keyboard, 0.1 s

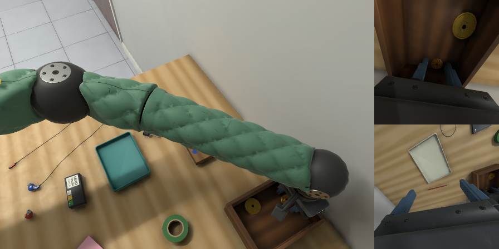R 163 394 -188, 0 100 0, -35 0 94, 110. L 259 635 168, 7 100 4, -46 0 89, 42. Base. Camera 655, 0 85 53, 100 0 0

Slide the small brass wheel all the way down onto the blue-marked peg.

L> a1 s1 x40
